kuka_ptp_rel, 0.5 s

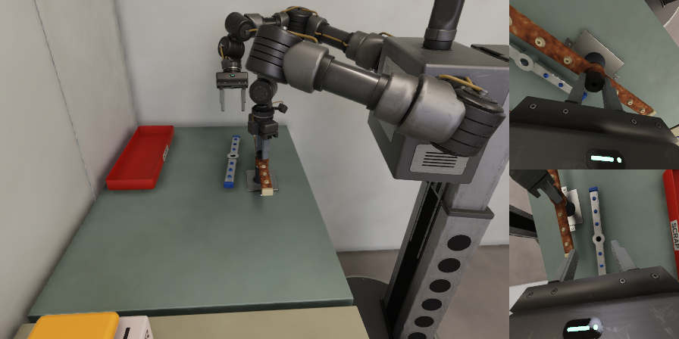R joints 106 36 -105 79 -70 38 -141, 589 -227 1046, -9 48 -87, 98 19 0, 61. L joints 106 -10 -107 87 -70 16 43, 467 -64 957, 0 0 -100, -57 82 0, 30. Torso joints 731. Base. Camera 382 857 1442, 10 -85 -51, -99 -12 1

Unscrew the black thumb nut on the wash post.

R: PTP_REL {A1 -0.12, A2 0.11, A3 0.06, A4 0.21, A5 0.11, A6 -0.17, A7 0.10}
L: PTP_REL {A1 0.28, A2 -0.28, A3 -0.31, A4 0.14, A5 0.12, A6 0.02, A7 57.00}
L: GRIP(0.2)
SET_torso({t1 1.3})
